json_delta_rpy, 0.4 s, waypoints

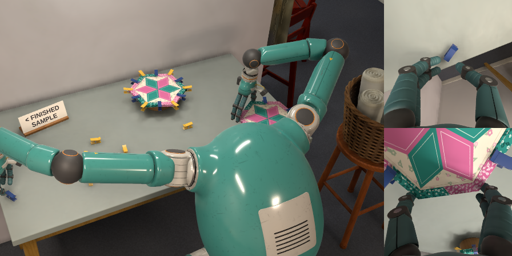R 398 -212 871, -1 1 -100, -48 88 1, 122, tips 0 -73 146, 12 68 148, -12 65 149. L 388 715 852, 0 0 -100, -89 46 0, 28, tips 0 23 146, 12 -22 147, -12 -22 146. Base. Camera -897 738 2182, 65 -36 -67, -45 -89 5

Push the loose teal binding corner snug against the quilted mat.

{"right": {"position": {"x": 0.1, "y": -0.2, "z": 0.0}, "grip": 0.77, "thumb": {"thumb_x": 0.0, "thumb_y": 9.0, "thumb_z": 3.7}, "index": {"index_x": 0.0, "index_y": -10.7, "index_z": 0.9}, "middle": {"middle_x": 0.0, "middle_y": -7.7, "middle_z": -0.7}}, "left": {"position": {"x": -0.1, "y": -0.1, "z": 0.0}, "thumb": {"thumb_x": 0.0, "thumb_y": 0.6, "thumb_z": 0.1}, "index": {"index_x": 0.0, "index_y": -0.1, "index_z": 0.0}, "middle": {"middle_x": 0.0, "middle_y": 0.1, "middle_z": 0.0}}, "base": {"forward": -0.1, "left": -0.1, "turn_left": 0.0}}
